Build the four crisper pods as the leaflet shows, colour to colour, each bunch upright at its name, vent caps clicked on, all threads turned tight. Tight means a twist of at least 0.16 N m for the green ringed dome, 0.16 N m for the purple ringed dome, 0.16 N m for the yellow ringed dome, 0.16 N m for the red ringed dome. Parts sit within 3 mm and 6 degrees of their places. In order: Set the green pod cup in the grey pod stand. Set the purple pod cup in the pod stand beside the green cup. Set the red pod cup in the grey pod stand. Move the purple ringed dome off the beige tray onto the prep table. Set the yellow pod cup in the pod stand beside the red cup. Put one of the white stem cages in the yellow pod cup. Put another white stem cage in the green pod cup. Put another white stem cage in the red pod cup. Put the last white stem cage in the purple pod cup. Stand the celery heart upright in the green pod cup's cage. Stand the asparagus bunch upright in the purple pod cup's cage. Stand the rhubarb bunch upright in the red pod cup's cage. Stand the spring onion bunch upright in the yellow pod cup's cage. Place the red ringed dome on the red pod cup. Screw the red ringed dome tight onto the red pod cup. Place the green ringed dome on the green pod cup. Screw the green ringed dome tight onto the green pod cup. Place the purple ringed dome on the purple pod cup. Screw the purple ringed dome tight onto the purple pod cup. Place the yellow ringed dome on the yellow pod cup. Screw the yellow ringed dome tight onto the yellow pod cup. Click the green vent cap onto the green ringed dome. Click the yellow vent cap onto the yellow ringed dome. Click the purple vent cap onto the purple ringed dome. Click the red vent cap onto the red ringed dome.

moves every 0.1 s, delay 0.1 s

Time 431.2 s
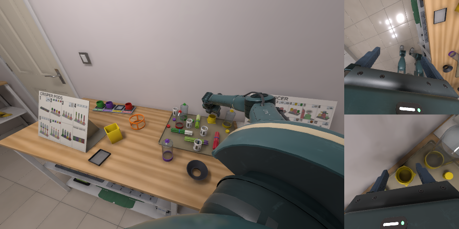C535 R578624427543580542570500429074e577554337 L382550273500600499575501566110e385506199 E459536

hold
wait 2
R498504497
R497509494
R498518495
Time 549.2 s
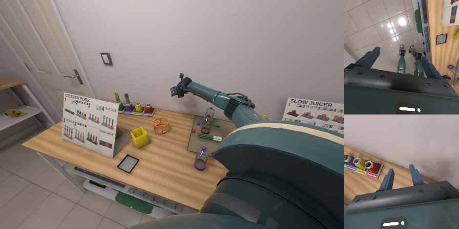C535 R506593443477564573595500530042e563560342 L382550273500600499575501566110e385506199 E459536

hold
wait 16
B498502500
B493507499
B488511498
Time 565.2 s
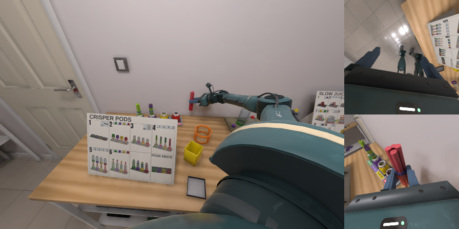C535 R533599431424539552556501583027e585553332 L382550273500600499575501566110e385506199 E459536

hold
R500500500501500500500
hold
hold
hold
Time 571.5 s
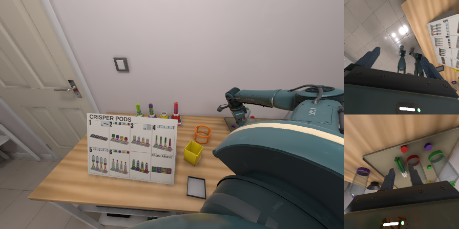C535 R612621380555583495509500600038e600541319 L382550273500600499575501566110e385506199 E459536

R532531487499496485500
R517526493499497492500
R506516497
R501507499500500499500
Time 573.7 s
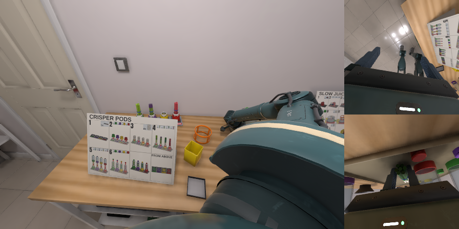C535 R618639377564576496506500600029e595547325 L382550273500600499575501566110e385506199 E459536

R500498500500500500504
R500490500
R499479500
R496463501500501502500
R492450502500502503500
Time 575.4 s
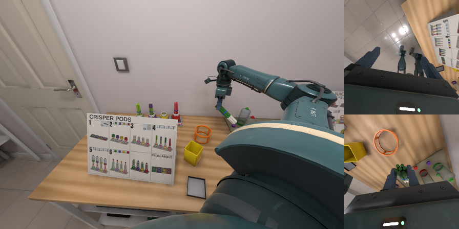C535 R559587390499600501551499586028e595541324 L382550273500600499575501566110e385506199 E459536

R436494517513515519500
R436494517514515519500
R438494518515515517500
R438495519516515516500
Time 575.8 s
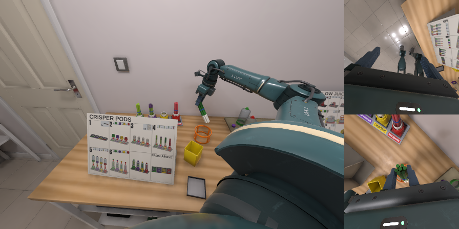C535 R532584398476594524570500572028e592543327 L382550273500600499575501566110e385506199 E459536

R438496519517515515500e488504511
R438497518518515514500e485504514
R440500518519515513500
R443503518519514512500
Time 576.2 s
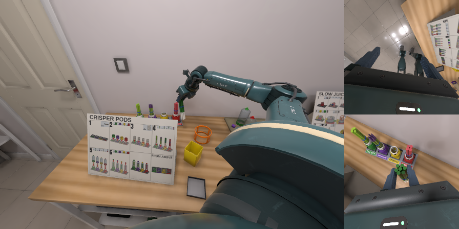C535 R505583406466578553584500554028e585546333 L382550273500600499575501566110e385506199 E459536

R456510513515510509500
R472514508511506505500
R487513504506503502500
R496508501
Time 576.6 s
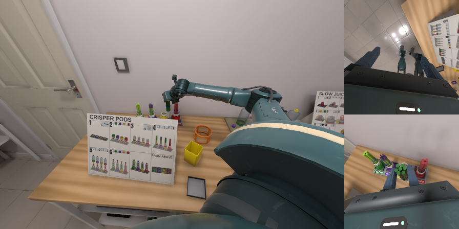C535 R492587410466565568590500544028e577551338 L382550273500600499575501566110e385506199 E459536

hold
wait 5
R500500500
hold
hold
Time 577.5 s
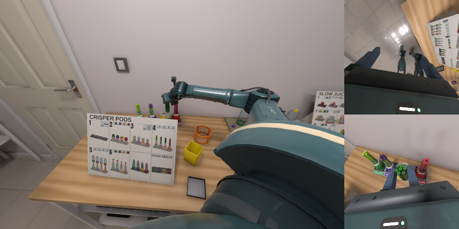C535 R492588410467565569590500544028e577551338 L382550273500600499575501566110e385506199 E459536

R496500508
R491500519
R485500532
R482500538e467502514
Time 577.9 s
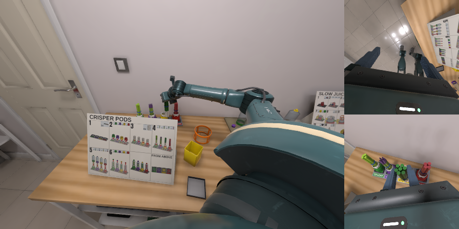C535 R488589418467565568590500544028e570552340 L382550273500600499575501566110e385506199 E459536

R486504529
R492507516
R498510506
R500509502
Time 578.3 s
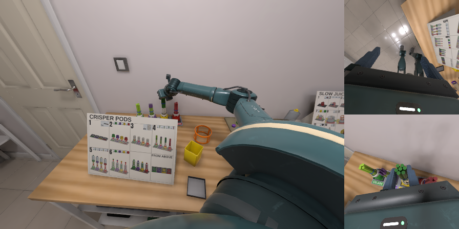C535 R484591426467565568590500544028e563553343 L382550273500600499575501566110e385506199 E459536

R500506500
hold
hold
hold
R500508500
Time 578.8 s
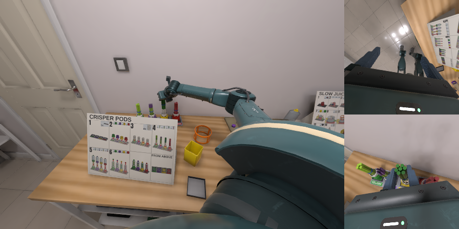C535 R484593426467565569590500544028e562554343 L382550273500600499575501566110e385506199 E459536

R500518500
R500526499
R500528499
R500522500
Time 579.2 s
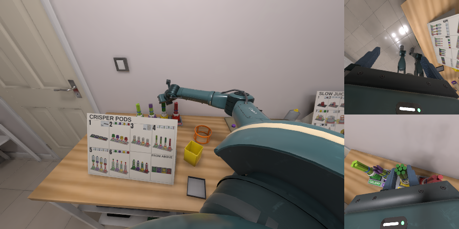C535 R484601426467565569590500544028e562557343 L382550273500600499575501566110e385506199 E459536

R500514500
R500506500
hold
hold
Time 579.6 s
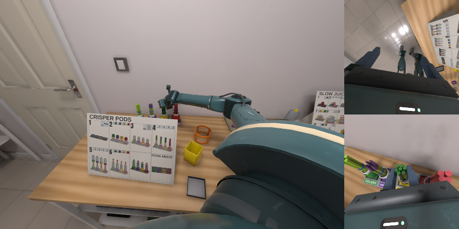C535 R484606426466564569590500544028e561559343 L382550273500600499575501566110e385506199 E459536

hold
hold
R500501500500500500513
hold
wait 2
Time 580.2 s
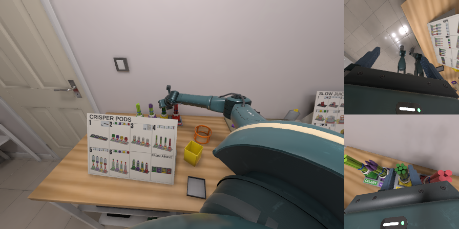C535 R484607426466564569590500544041e561559343 L382550273500600499575501566110e385506199 E459536

R500494500
R500485500
R505473499499498499500
R513462496497495498500
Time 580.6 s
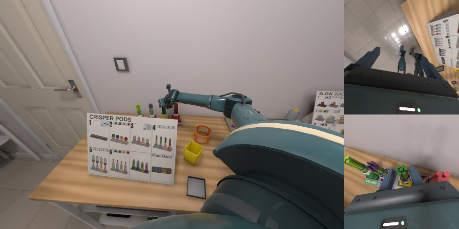C535 R484602426466565568590500544041e563557343 L382550273500600499575501566110e385506199 E459536

R527461493495490497535
R543472488492484495500
R554484485490479493500
R558491484489477492500
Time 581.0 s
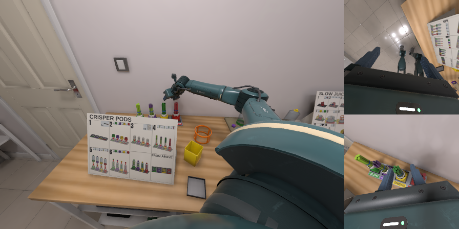C535 R498588422459572556580499560055e576549338 L382550273500600499575501566110e385506199 E459536

R560496484490477490500
R561500483491477489500
R562503483491477489500
R563504484492477488500
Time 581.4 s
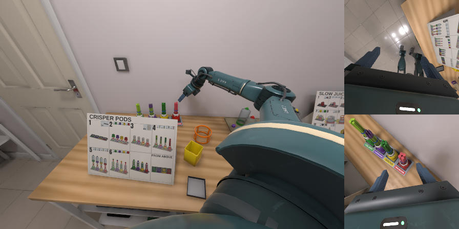C535 R524587415456585530555499583076e585545333 L382550273500600499575501566110e385506199 E459536

R563505484494477487500
R563505484495477487500
R564505485496477487500
R564505486497477486500
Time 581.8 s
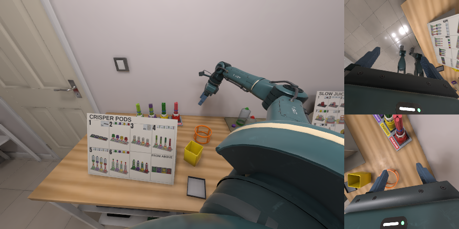C535 R554589407467594507520500598076e589544330 L382550273500600499575501566110e385506199 E459536

R564505486498477486500
R564504486500477486500
R565504487501477486500
R565505488502477486500
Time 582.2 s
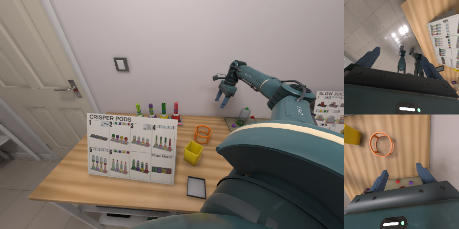C535 R582591401486599499485499599076e592543327 L382550273500600499575501566110e385506199 E459536

R564506488503477486500
R563507488504477487500
R562509489505477488500
R562512490506477488500e518495478
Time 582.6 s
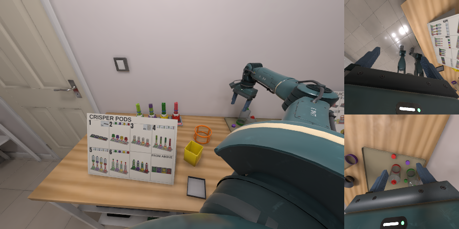C535 R606593397503600502457499590076e600540319 L382550273500600499575501566110e385506199 E459536

R552516492506480490500e516498480
R537520495505486493500
R520518498503492496500
R508511499
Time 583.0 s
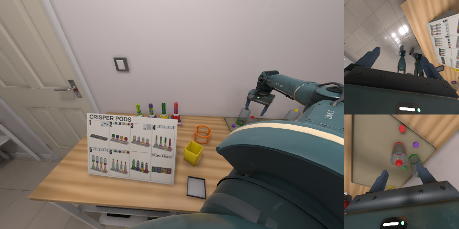C535 R626601394515598513436500576076e604539313 L382550273500600499575501566110e385506199 E459536

R501504500
hold
hold
hold
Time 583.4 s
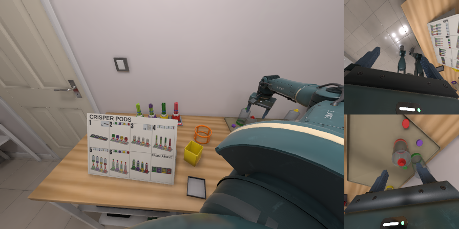C535 R627603393515598513435500576076e604539313 L382550273500600499575501566110e385506199 E459536

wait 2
R499508500
R497517500
R498531500
R499540500
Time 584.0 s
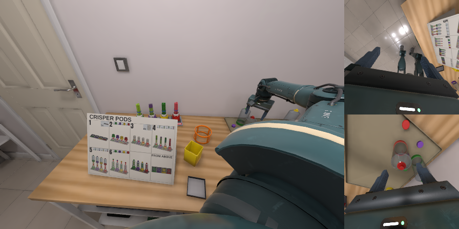C535 R626610394515598513435500576076e603540315 L382550273500600499575501566110e385506199 E459536

R500534500
R500523500500500500487
R501511500
hold
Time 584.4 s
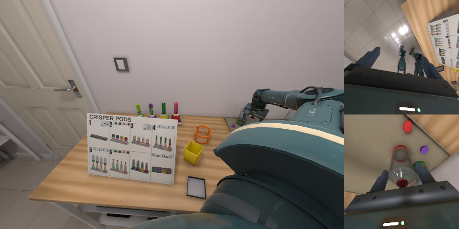C535 R626621394515598513435500576063e601542318 L382550273500600499575501566110e385506199 E459536

R500500500
R500500500500500500491
hold
hold
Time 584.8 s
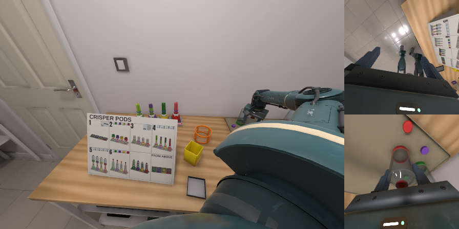C535 R626621394515598513435500576059e601542318 L382550273500600499575501566110e385506199 E459536

hold
R500500499500500500495
hold
R500500500
R500499500
R499496500
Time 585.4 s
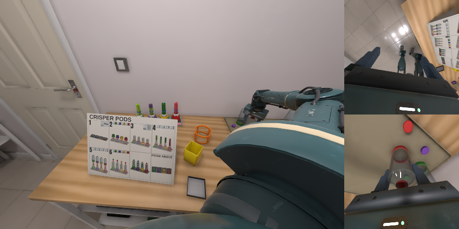C535 R626621393515598513435500576058e601541318 L382550273500600499575501566110e385506199 E459536

R500488500
R499478499
R496463495
R493451490
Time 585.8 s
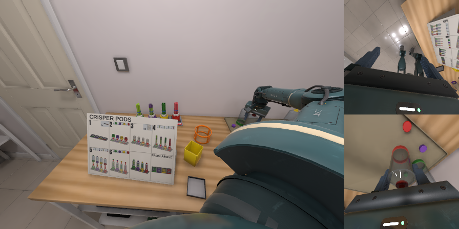C535 R625609392515598513435500576058e604539314 L382550273500600499575501566110e385506199 E459536

R489454485
R487467482e513492476
R490489486
R495505492
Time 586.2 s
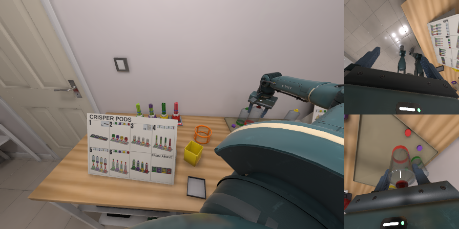C535 R621597386516598514435500576058e609535304 L382550273500600499575501566110e385506199 E459536

R498509497
hold
hold
hold
B499502504
